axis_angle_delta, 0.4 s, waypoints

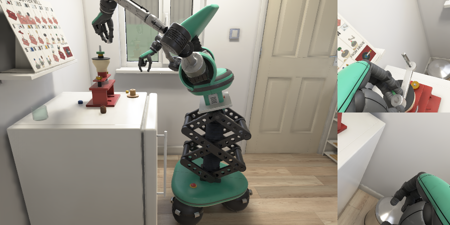R 459 -104 961, -2 15 -99, 98 20 1, 17, tips 15 24 124, 15 70 125, 7 43 74, -10 41 66, -21 39 60. L 526 296 1170, -8 -20 -98, -86 50 -4, 12, tips 15 -31 124, 24 -58 125, 5 -57 125, -11 -43 56, -22 -42 51. Base. Camera 56 1368 1219, 15 -93 -35, -99 -16 2

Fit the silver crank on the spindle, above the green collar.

right position: 0.0 0.0 0.0; rotation: -0.49 -0.33 0.81 0.2; gripper: 1.7; thumb: 0.0 0.0 0.0; index: -0.1 0.0 0.0; middle: 0.0 0.0 0.0; ring: 0.0 0.0 0.0; little: 0.0 0.0 0.0
left position: 6.6 -0.7 0.2; rotation: -0.09 -0.15 -0.98 8.3; gripper: 0.0; thumb: 0.3 -2.6 -1.1; index: -0.3 1.5 -0.7; middle: 0.0 1.3 -0.7; ring: 0.1 0.0 0.0; little: 0.1 0.1 0.1
base: 0.0 0.0 0.0
